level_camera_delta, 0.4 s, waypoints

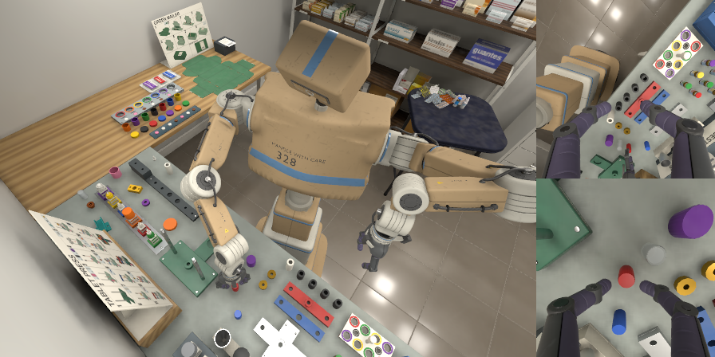R -83 1024 284, 0 100 1, 96 0 26, 36, tips 0 -27 145, 0 26 146. L 318 780 303, 0 100 -1, 4 -1 -100, 37, tips 0 27 146, 0 -27 147. Base. Camera 1081, 3 80 60, 100 -4 0

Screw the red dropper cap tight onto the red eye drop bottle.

R502525500500500500492t500504500i500496500 L500500500500500500501t500499500i500500500 B500500500
